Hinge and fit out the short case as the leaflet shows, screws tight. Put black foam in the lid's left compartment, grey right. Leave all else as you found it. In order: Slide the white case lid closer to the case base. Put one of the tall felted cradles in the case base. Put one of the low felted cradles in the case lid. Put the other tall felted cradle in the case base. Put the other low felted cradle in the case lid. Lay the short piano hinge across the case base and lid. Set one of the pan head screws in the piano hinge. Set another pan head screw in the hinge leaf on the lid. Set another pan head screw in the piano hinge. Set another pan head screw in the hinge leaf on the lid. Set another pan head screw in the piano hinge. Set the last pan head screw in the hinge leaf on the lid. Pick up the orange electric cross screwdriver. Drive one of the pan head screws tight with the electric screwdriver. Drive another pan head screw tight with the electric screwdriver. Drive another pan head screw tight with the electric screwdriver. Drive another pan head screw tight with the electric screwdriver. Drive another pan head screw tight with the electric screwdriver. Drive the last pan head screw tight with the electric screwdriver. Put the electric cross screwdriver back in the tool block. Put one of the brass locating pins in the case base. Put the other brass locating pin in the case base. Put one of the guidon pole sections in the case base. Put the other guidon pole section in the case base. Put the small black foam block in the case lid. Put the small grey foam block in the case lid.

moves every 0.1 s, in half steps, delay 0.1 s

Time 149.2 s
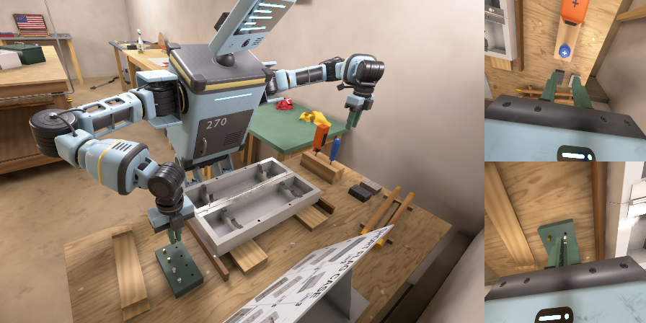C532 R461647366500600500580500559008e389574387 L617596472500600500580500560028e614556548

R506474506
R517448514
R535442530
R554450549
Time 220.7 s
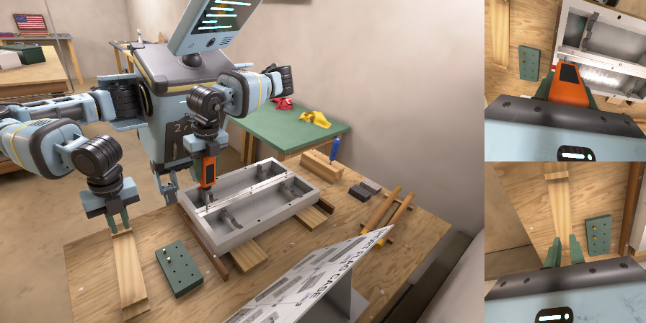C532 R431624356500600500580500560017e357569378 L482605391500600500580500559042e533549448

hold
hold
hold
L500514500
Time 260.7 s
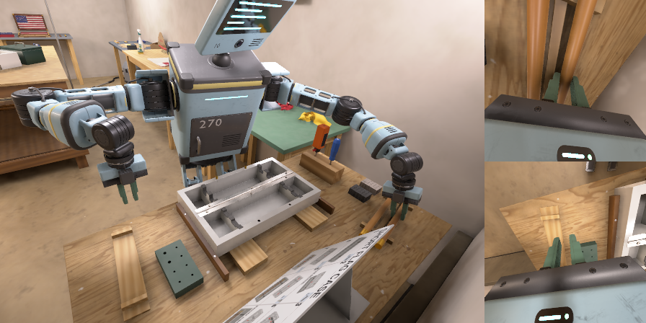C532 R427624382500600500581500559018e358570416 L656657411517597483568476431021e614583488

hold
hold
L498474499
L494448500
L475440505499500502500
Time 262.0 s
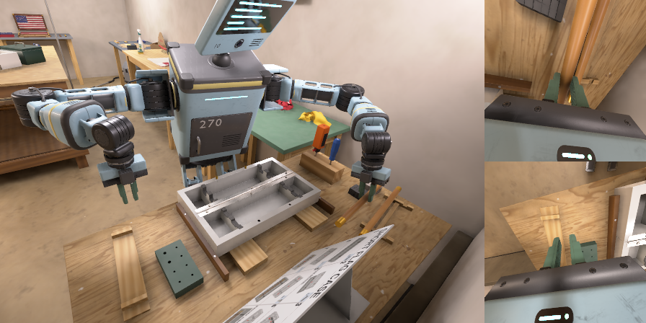C532 R427624382500600500581500559018e358570416 L616640416512598487566482427021e619573499

L391488513504504506500e497492489
L391486511504504506500
L393488514505502504500
L391484511503502503500
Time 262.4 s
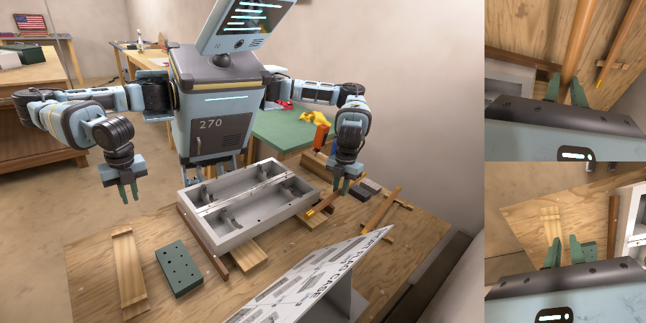C532 R427624382500600500580500559018e358570416 L593637419509599490565486425021e618571496

L391486513505504504500
L393486514504504506500e482488457
L393486514504504506500e481486454
L393486514505504504500e475490446
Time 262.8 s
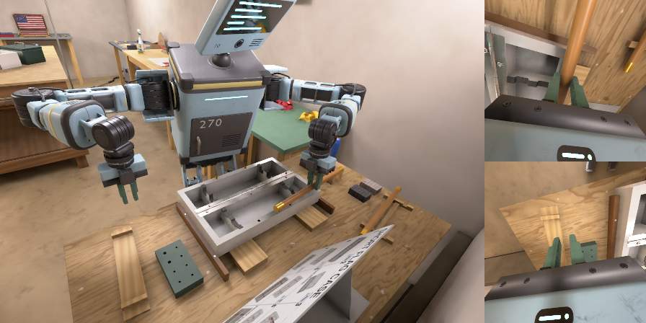C532 R427624382500600500581500559018e358570416 L569634423506599492564490424021e614569486

L393490514505504504500e469494440
L393486512503504503500e465490438
L393486514505502504500e460492435
L393486514505502504500e452494432
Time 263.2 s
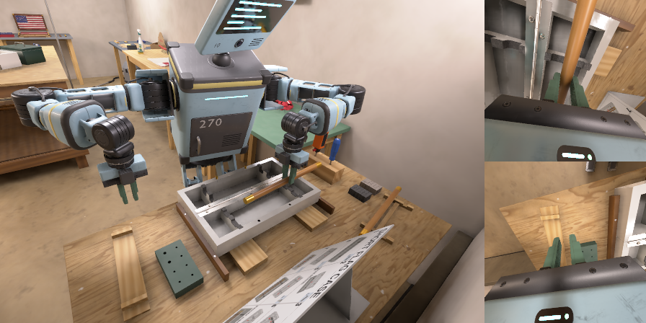C532 R427624382500600500581500559018e358570416 L545631426504600496562494422021e606567472

L393486514503504503500e446492432
L393488512503504503500e443492436
L395490513505504504500e435496435
L410502511e440504445
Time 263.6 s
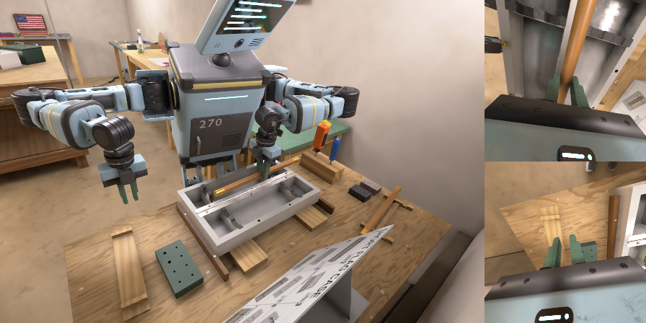C532 R427624382500600500581500559018e358570416 L521628429502600498560498420021e592566458

L430518509503502503500e452512459
L461528504
L487536502
L500526500
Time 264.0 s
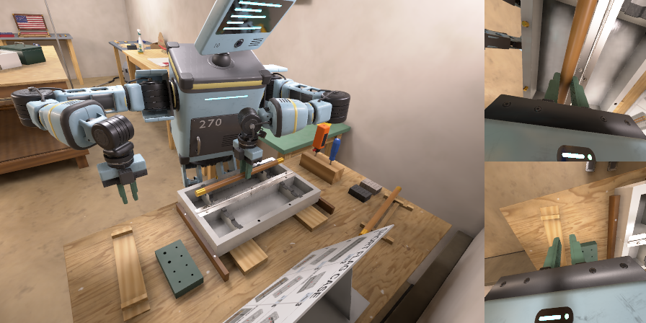C532 R427624382500600500581500559018e358570416 L511634430501600500560500420021e585569452

hold
L500500500
L500500500
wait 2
L499510502
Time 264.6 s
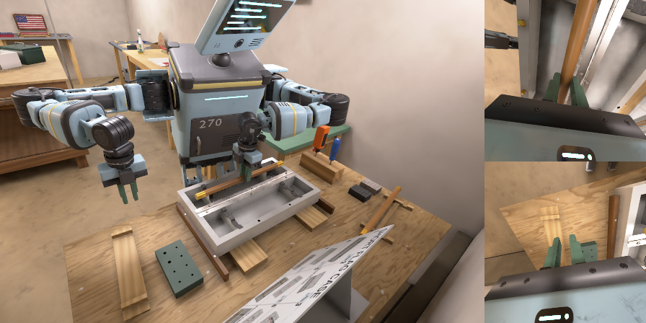C532 R427624382500600500581500559018e358570416 L512636430500600500559500420021e585570452

L497522503
L497530503
L497532501
L499532502
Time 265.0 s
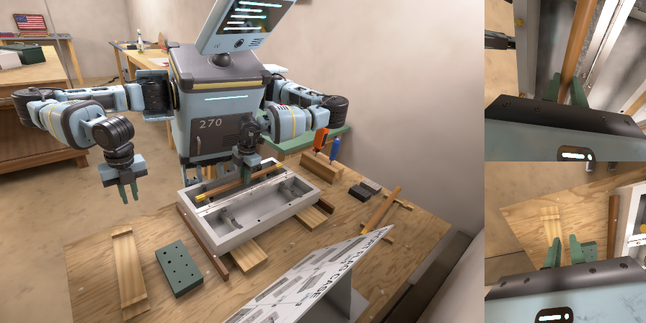C532 R427624382500600500581500559018e358570416 L511641431500600500559500420021e585574451

L500528500
L500520500
L500512500
hold
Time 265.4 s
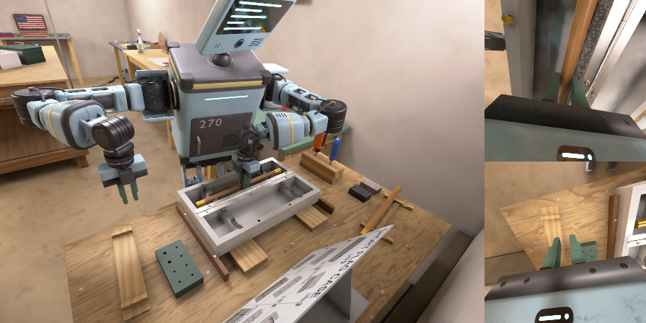C532 R427624382500600500581500559018e358570416 L511646431500600500559500420021e585577451

hold
hold
L500502500500500500510
L500502500500500500507
hold
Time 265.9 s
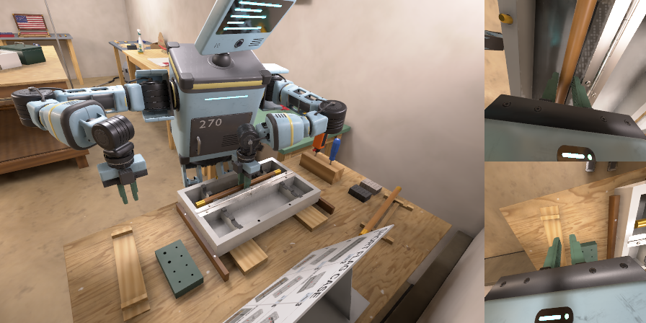C532 R427624382500600500581500559018e358570416 L511647431500600499559499419029e585577451

hold
L500500500
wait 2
L500474500
L502450501
L513442500e514460509
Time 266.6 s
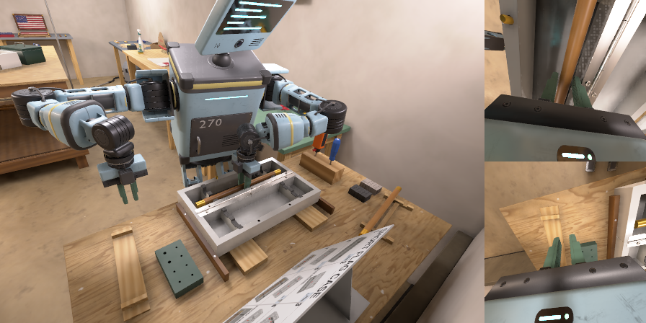C532 R427624382500600500581500559018e358570416 L511643431500600499559499420028e585574451

L530446499502498501503e526462519
L560458496e547472538
L586470494500498500503
L599478494
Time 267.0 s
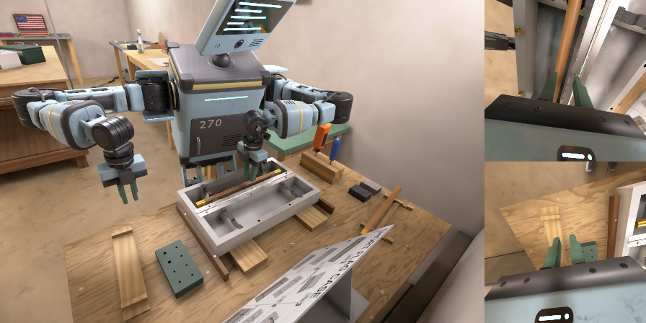C532 R427624382500600500581500559018e358570416 L521633430500600500560500420034e595568459

L603482493500496500504
L603486493
L603486493500496500503e547494570
L603486493e539490567
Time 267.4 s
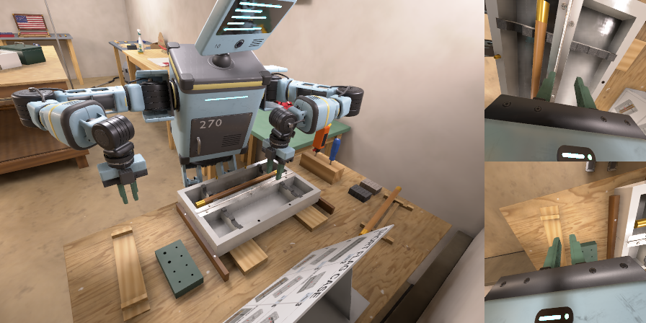C532 R427624382500600500581500559018e358570416 L543629429500600500562500422041e608567475

L603486493500498500503
L603486493500496500500
L601486492
L602486491499498497500
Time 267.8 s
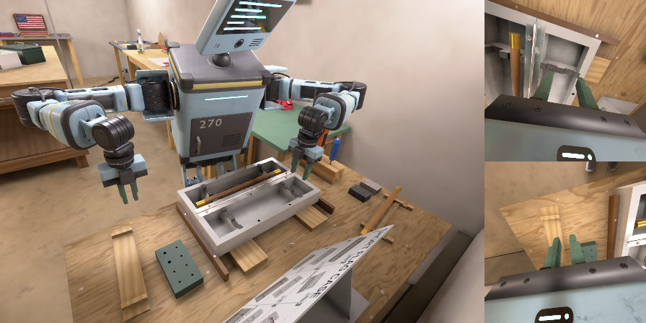C532 R427624382500600500581500559018e358570416 L566626427499600500564501423044e615567489

L604486491499496497500
L603486493500496500500e512494540
L603486493e509492532
L603486493500498500500
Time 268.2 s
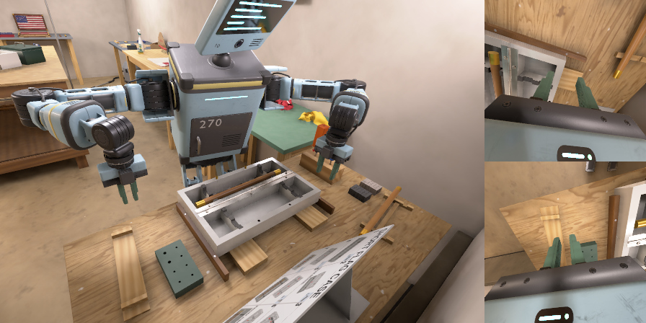C532 R427624382500600500580500559018e358570416 L589623425499600500566500425044e618566498

L602486491499496497500
L603488493499496497500
L603484493500496500500
L603484493500496500500
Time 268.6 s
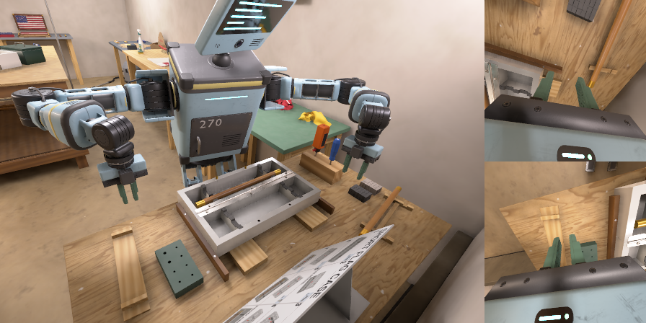C532 R427624382500600500581500559018e358570416 L612620423500600500568500426044e619567500

L602486491e496490486
L604488491499498497500
L602490491499496497500
L585502491
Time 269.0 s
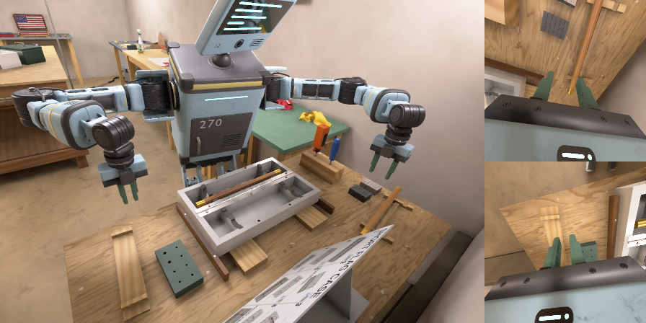C532 R427624382500600500580500559018e358570416 L635617421500600500569500428044e617566496

L565518494501498498500
L537532497
L513536498
L503524499
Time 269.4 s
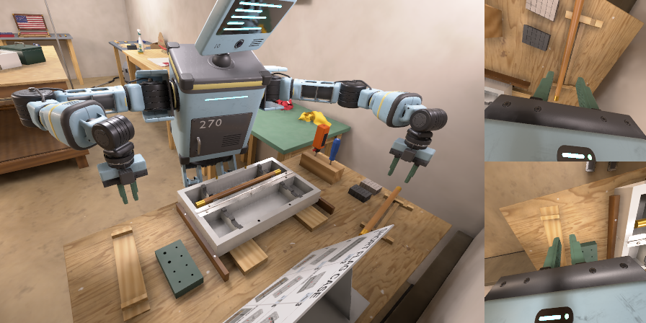C532 R427624382500600500580500559018e358570416 L647621421500600501570501429044e616568491

L501508498
L498502499
hold
hold
